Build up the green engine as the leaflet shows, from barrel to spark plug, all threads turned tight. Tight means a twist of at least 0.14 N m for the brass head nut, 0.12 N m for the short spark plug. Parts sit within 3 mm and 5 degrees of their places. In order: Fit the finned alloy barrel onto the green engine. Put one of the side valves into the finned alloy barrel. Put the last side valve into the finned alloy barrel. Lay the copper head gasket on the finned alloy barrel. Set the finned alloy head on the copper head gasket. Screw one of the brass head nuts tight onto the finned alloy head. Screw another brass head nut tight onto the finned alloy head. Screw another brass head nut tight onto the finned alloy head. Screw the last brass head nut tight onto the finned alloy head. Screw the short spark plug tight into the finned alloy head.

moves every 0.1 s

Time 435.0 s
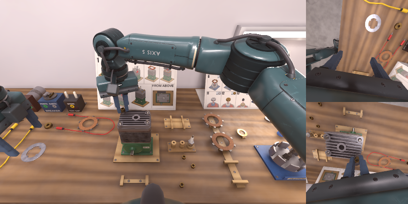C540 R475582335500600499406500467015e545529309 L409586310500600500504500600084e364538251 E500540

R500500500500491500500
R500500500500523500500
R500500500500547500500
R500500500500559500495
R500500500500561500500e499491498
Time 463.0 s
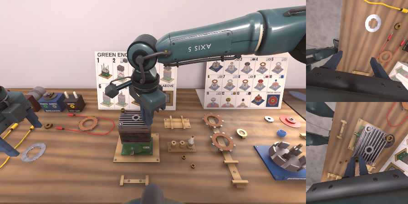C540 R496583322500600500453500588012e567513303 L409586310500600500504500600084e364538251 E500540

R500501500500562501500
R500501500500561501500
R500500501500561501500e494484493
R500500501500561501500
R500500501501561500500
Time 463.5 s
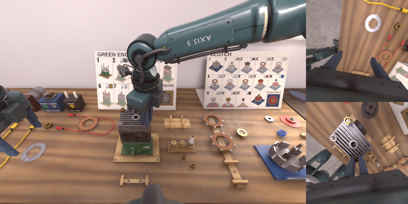C540 R496583322500600500560500580012e564505300 L409586311500600500504500600084e364537251 E500540

R500500501501561500500
R500500501500561501500e490483490
R500500501500560501500
R501500501501561500500
R501500501501561500500
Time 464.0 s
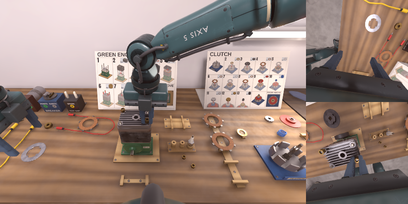C540 R496583322500600500598500481012e558496295 L409586310500600500504500600084e364537251 E500540

R501500501500561500500
R501500501500561501500e482482484
R501500501501557501500
R501500501501536500500
R501500501500514500500
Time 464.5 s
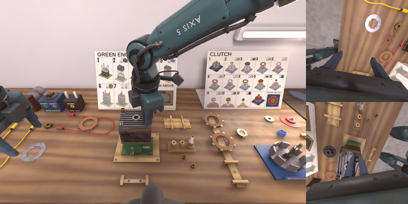C540 R496583322500600500539500408012e550489288 L410586310500600500504500600084e364537251 E500540

hold
hold
R501500501501491499510
R501500501501480499507
R500500499500462500500
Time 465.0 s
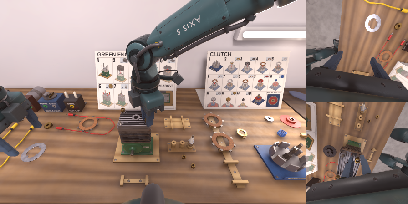C540 R496583322500600501549500413019e551489289 L409586310500600500504500600084e364537251 E500540

R500500499500447499500
R500500500500440499500
R500500500500439499500
R500501500500439500500
R499501500500439500500
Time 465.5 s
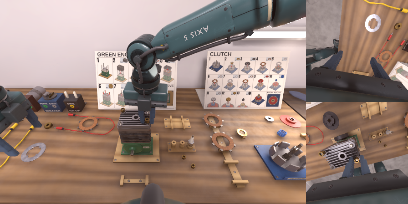C540 R496583322500600500600500499019e560498296 L409586310500600500504500600084e364537251 E500540

R500500500500440499500
R500500500500439499500e508514508
R500500500500439499500
R500500500500439499500
R500500500500439500500
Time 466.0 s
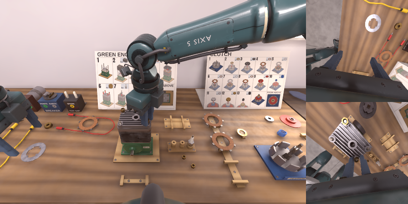C540 R496583322501600500544499590019e564506301 L409586310500600500504500600084e364537251 E500540

R500500500500439500500
R500500500500439500500e504512505
R500500500500440499500
R500500500500440499500
R500501500500439500500
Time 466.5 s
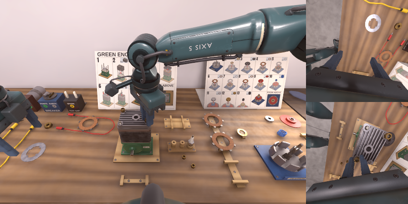C540 R496583322500600500439500579019e567514304 L409586310500600500504500600084e364537251 E500540

R500501500500439500500
R500500500500443499489e501509503
R499500500500464499500
R499500500500491500500
R500500499500523500500
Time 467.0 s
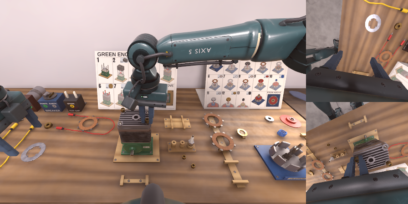C540 R496583322500600500401500516012e568518305 L409586310500600500504500600084e364537251 E500540

R500500499500547500500
R500500499500557501495e498487496
R500500499500559501500
R500500500500560501500
R500500500500560501500e497486494
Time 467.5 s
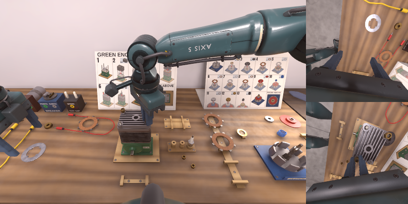C540 R496583322501600500459500591012e567513303 L409586310500600500504500600084e364537251 E500540

R499500500500560501500
R499500500500560501500
R499500501501560501500
R499500501501560501500e494484492
R500500501501560501500
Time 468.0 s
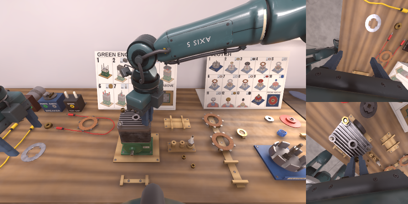C540 R496583322501600500554500584012e564505300 L409586310500600500504500600084e364537251 E500540

R500500501501560501500
R500500502501561501500e490482490
R500500502500560501500
R500500502500560500500
R500500502501560500500
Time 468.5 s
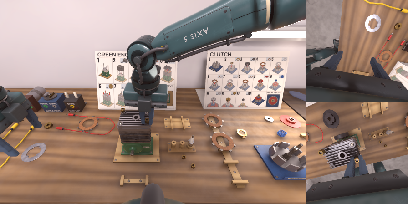C540 R496583322500600500598500479012e558497296 L409586311500600500504500600084e364537251 E500540

R501500502501560500500e484482485
R501500502501560500500
R501500502501560500500
R501500501500560501500
R501500501501560501500
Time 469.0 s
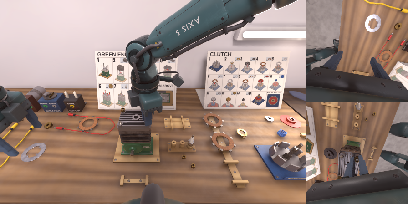C540 R496583322500600500525500403012e550489288 L410586310500600500504500600084e364537251 E500540

R502500501501556500500
R502500501500535500500
R502500501500513499500
hold
hold
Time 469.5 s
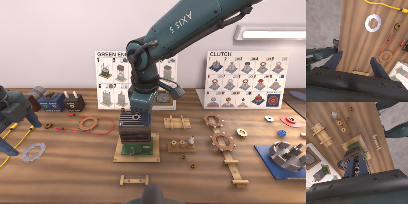C540 R496583322500600500471500404012e544485284 L410586310500600500504500600084e364537251 E500540

R502500501500483499510
R502500500500465499507
R501500500500450499500
R500500500500443499500
R500500500500440499500
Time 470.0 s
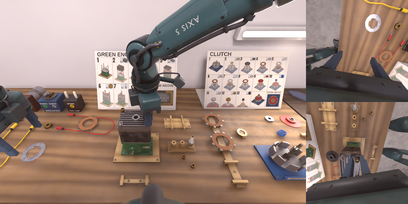C540 R496583322500600500536500407019e551489289 L409586310500600500504500600084e364537251 E500540

R500500500500439500500
R500500500500439500500
R500501500500439499500
R500501500501439499500e511514511
R500500500500439500500
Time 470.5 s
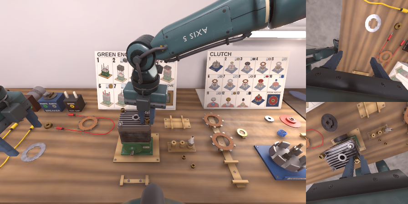C540 R496583322501600500598499481019e559498296 L409586310500600500504500600084e364537251 E500540

R500500499500439500500
R500500500500439499500
R500500500500439499500
R500500500500440500500e507514507
R500501500500440500500
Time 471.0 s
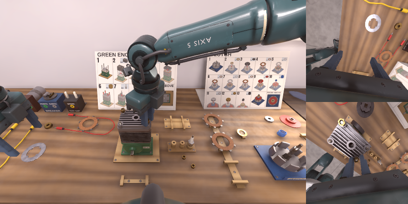C540 R496583322500600500551500586019e565507301 L409586310500600500504500600084e364538251 E500540

R500500499500439499500
R500500500500439499500
R500500500500439500500e504513505
R500500500500439500500
R500500500500439499500
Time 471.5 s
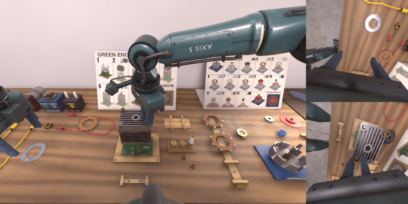C540 R496583322500600500445500583019e567514304 L409586310500600500504500600084e364538251 E500540

R500500500500439499500
R500500500500439499500e502510503
R500500500500439500500
R500501499500443500489
R500501500500464500500
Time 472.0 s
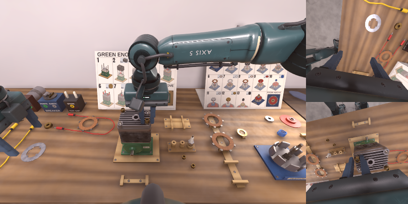C540 R496583322500600500401500489019e569521306 L409586310500600500504500600084e364537251 E500540

R500500500500491499500
R501500500500522499500e498493498
R501500500500545500500
R500500500500557500495
R500500500500560501500e498487496
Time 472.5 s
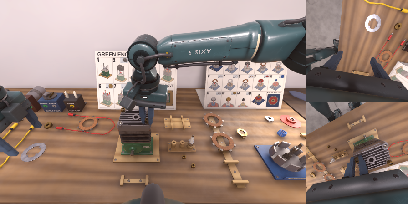C540 R496583322500600500405500531012e568518305 L410586310500600500504500600084e364537251 E500540

R500500500500560501500
R500500500500559501500
R500500500500559501500
R500500501501560501500e497485494
R500500501501560500500
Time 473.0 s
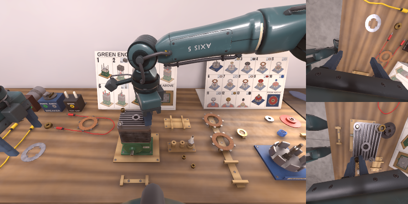C540 R496583322500600500484500599012e566512303 L409586310500600500504500600084e364537251 E500540

R500500501501559501500
R500500501501559501500
R500500501501559500500e493483492
R500500501501560500500
R500500501501560500500
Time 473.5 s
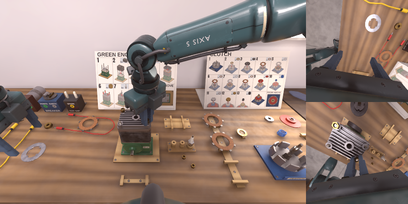C540 R496583322500600500580500560012e563504300 L409586311500600500504500600084e364537251 E500540

R500500501501559501500e491483490
R500500501501555501500
R501500501500535500500
R501500501500514500500
hold
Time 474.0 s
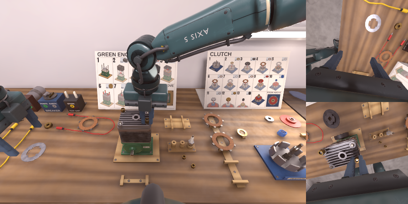C540 R496583322500600500600500491012e560498296 L410586310500600500504500600084e364537251 E500540

hold
R500500501500501500510
R501500501500501500507
hold
hold
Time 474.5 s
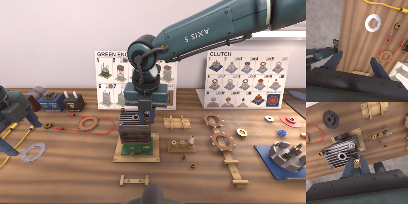C540 R496583322500600500599500490019e560498296 L409586310500600500504500600084e364537251 E500540

R500498499
R502490499
R507481499500500500505
R525481496
R542487493500499500500
